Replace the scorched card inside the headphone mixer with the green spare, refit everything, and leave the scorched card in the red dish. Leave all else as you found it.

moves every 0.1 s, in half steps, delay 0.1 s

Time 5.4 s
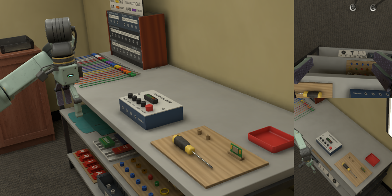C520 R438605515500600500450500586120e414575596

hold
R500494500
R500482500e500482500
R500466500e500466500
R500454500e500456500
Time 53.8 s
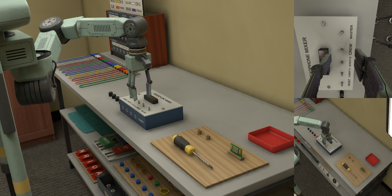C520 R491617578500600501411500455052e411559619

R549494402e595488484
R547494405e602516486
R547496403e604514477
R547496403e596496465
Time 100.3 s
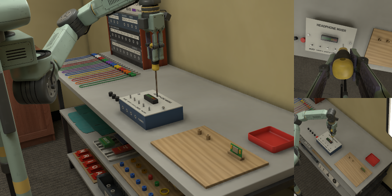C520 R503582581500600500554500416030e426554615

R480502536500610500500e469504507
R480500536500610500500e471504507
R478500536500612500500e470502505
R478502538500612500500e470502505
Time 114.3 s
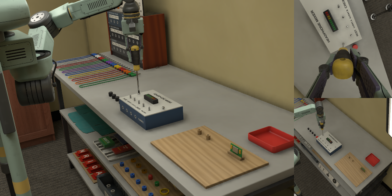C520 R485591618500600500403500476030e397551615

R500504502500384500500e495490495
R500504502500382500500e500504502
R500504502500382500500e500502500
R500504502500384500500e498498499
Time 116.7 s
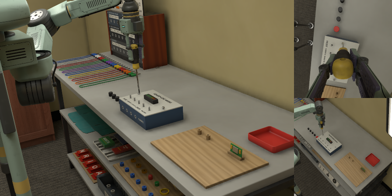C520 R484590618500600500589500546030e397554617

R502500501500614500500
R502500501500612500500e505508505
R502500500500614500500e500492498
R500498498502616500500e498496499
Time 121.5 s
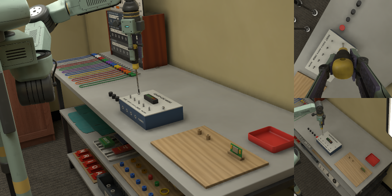C520 R484589618500600500553500585030e396549614

R502500501500612500500e510530514
R502500500500614500500
R500500500500616500500e509524510
R502500500500616500500e503508503
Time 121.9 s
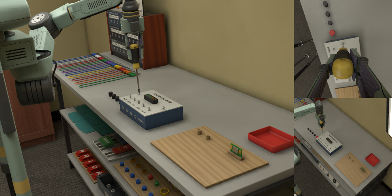C520 R484589618500600500600500506030e399557618

R502500501502614500500e502502501
R502500500502614500500e500500500
R502500500500616500500e502500500
R502500500500618500500e500498498
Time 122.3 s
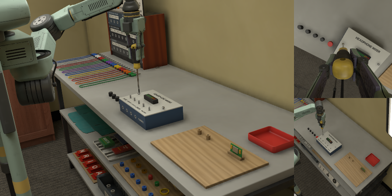C520 R484590618500600500570500428030e399557618

R502498500500614500500e500500500
R500498498500614500500e500498500
R500500498498616500500e500502502
R500500498500614500500e500500500
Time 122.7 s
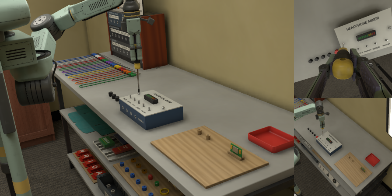C520 R485589618500600500490500400030e399557618

R502500500500612500500e502500500
R500500498500614500500e500498498
R500500498500616500500e500502500
R500498498500614500500e498496499
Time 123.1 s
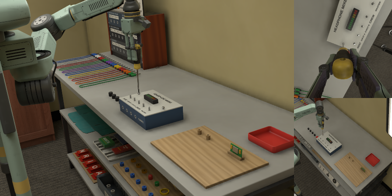C520 R485589618500600500426500433030e399557618

R500500498500614500500e500502502
R498500500500616500500e498500500
R498500500498606500500
R500504500500566500500e500506502
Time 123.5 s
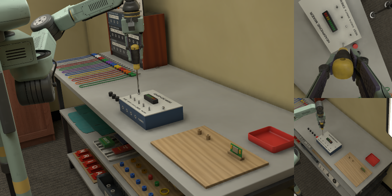C520 R484589618500600500403500523030e400558619

R500510500500516500500e493490496
R500506500500456500500e489474488
R500504500500408500500
R502504501500386500500
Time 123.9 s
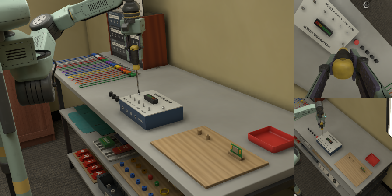C520 R484590618500600500402500519030e398554616

R502504501500384500500
R502504501500382500500e496482491
R500504502500382500500e498494499
R500504502500380500500e498500500
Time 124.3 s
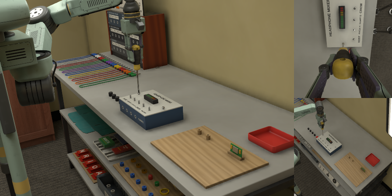C520 R485590618500600500421500438030e397549614

R500504502500380500500e499506502
R500504502500380500500e498502500
R500504502500382500500e499506502
R498504500500384500500e496502501
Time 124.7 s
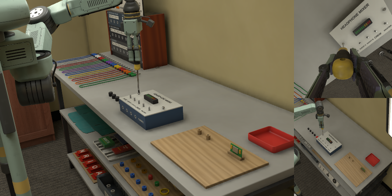C520 R485590618500600500498500400030e397549614

R498504500500384500500e496504501
R498504500500380500500e496502501
R500504500500384500500e496502501
R500504500500384500500e497506503
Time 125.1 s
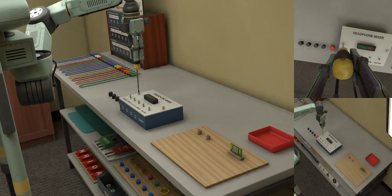C520 R484590618500600500574500433030e397549614

R500504500500380500500e496500499
R500504500500382498500e497506503
R500504500500382498500e496504501
R500504500500384500500e496502501
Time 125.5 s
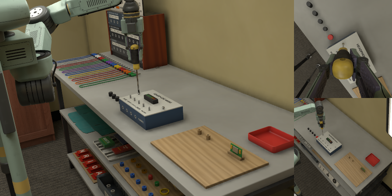C520 R484590618500600500599500514030e396549614

R500504498502382500500e495496497
R500504498502382500500e496498499
R500504500500392500500
R500504502500430500500
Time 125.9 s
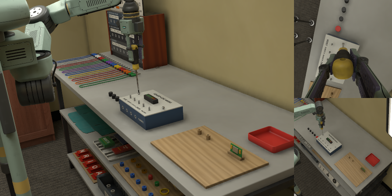C520 R484590618500600500562500578030e396548614

hold
hold
hold
R500498500502504500500
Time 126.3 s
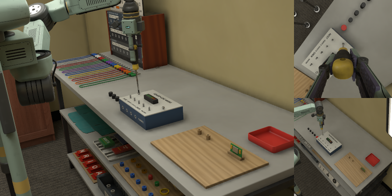C520 R484590618500600500536500593030e396546612

R500494500502518500500
R500494502500556500500e506526515
R500496502500592500500
R502500501500610500500
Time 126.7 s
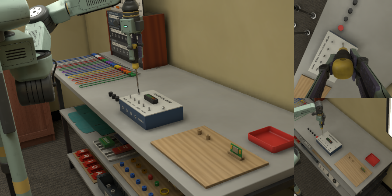C520 R484589618500600500569500572030e396550615

R502500501500614500500
R502500500500616500500
R500500502500614500500e503514505
R500500500500616500500e503508503
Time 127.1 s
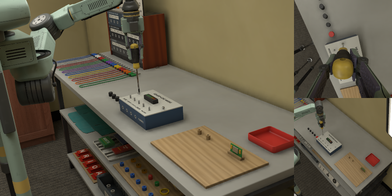C520 R484589618500600500600500495030e399557618

R502498500500614500500e500500500
R502500500500614500500e502504501
R502500500500616500500e500496498
R502500500500614498500e500502500
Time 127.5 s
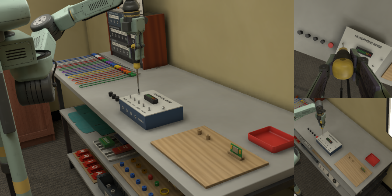C520 R484589618500600500570500428030e399557618

R502498500500614498500e500496498
R502500500500616500500e502502501
R500500500500616500500e502496500
R500500498500614500500e500504502
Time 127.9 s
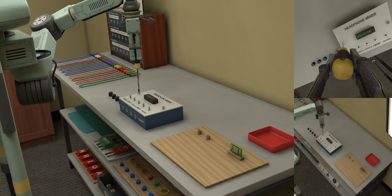C520 R485589618500600500491500400030e399557618

R500500498500616500500e500498498
R500500498500614500500e502500500
R500498498500616500500e498496499
R500500498500614500500e500504502
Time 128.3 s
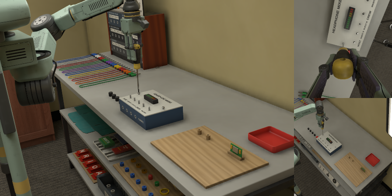C520 R485589618500600500413500451030e399557618

R500500498500616500500e498498499
R500500500500614500500e500502500
R498500500500608500500e495494497
R498504500500566500500
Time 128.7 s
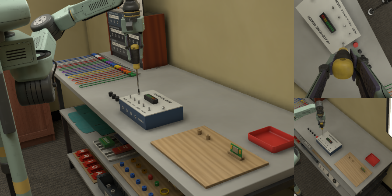C520 R485589618500600500403500523030e399557618

R500508500500516500500
R500508500500456500500
R502504501500408500500
R500504502500388500500
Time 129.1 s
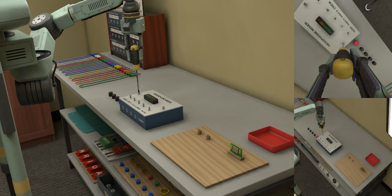C520 R485590618500600500400500509030e398554617

R502504501500382500500
R500504502500382500500e494480491
R502504501500380500500e499492496
R500504502500382500500e500496498
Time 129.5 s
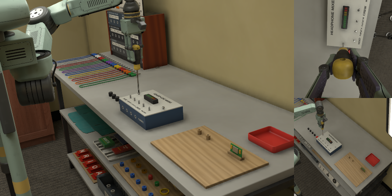C520 R485590618500600500429500430030e397549614

R500504502500382500500e498498499
R500504502500380500500e499504502
R500504500500380500500e496500499
R500504500500382500500e496504501
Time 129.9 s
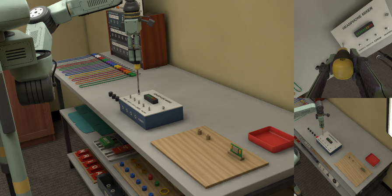C520 R485590618500600500507500400030e397549614

R498504500500380500500e496502501
R499504502500384500500e496502501
R498504500500380500500e497506503
R498504500500380500500e496500499
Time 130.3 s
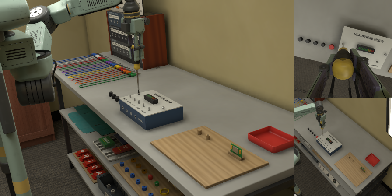C520 R484590618500600500581500442030e397549614

R500504500500382500500e497506503
R500504500500380500500e496502501
R500504498502382500500e496504501
R500504498502380500500e496498499
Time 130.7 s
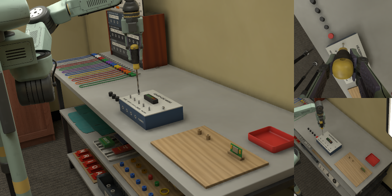C520 R484590618500600500597500524030e396549614

R500504500500382500500e495494497
R500504500500384500500e496498499
R500502500502390500500
R500498500502436500500
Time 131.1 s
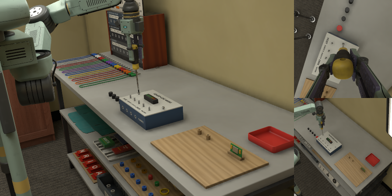C520 R484590618500600500546500589030e396547613

R500494500500492500500
R500494502502550500500e505522511
R500496502501592498500
R500500502500612500500
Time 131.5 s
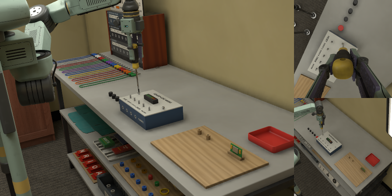C520 R484589618500600501561499579030e396548613

R500500500500616500500e510528514
R502500500500616500500
R502500500500614500500
R502500501500612500500e510518508
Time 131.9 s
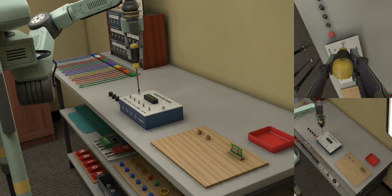C520 R484589618500600500600500495030e399557618

R502500501500612500500e500494498
R502498500500616500500e502496500
R500498500500616500500e500496498
R502502500500616500500e502504501
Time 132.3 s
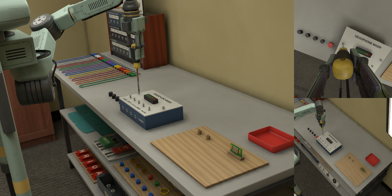C520 R485589618500600500561500421030e399557618

R502500500500614500500e500500500
R501500498500616498500e502502501
R500498498500614498500e498496499
R500500500500614500500e500502500
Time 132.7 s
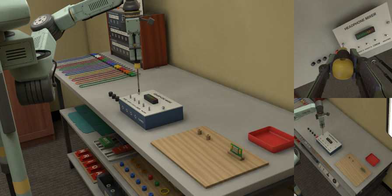C520 R485589618500600500480500402030e399557618

R500500498500614500500e501496498
R501500498500614500500e502504501
R500498498500614500500e500498500
R500500498500614500500e500502502
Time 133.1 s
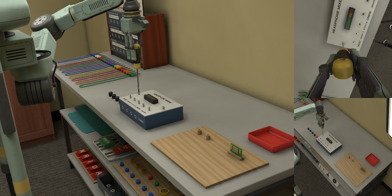C520 R485589618500600500413500451030e400557618

R498500500500614500500e498496499
R498500500500616500500e498504500
R498500500500608500500e495496497
R500504498500568500500
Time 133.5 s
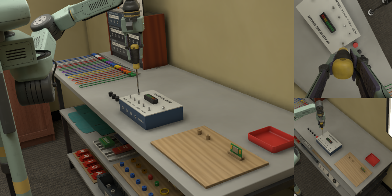C520 R484589618500600500405500532030e399557618

R500508498500524500500
hold
hold
R500504502500456500500e492480492
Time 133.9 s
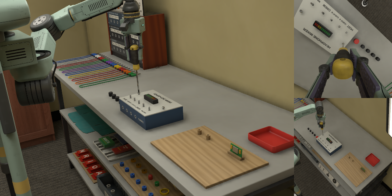C520 R484590617500600500409500542030e399557618

R502504501500410500500
R502504501500394500500
R502504501500394500500
R500504502500390500500e494484491
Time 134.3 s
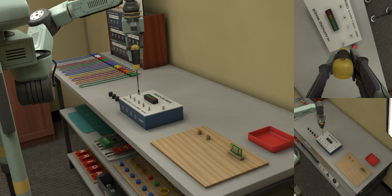C520 R485590618500600500404500473030e397550615

R500504502500390500500e497492495
R500504502500392500500e499504502
R500504502500390500500
R500504502500390500500e498502500
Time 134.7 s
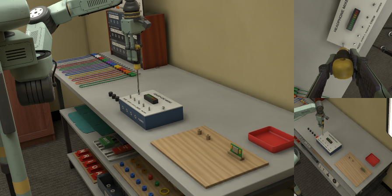C520 R485590618500600500453500412030e397548614

R500504502500392500500e499506502
R500504502500392500500e499508504
R498504500500390500500e496500501
R498504500500392500500e496504501
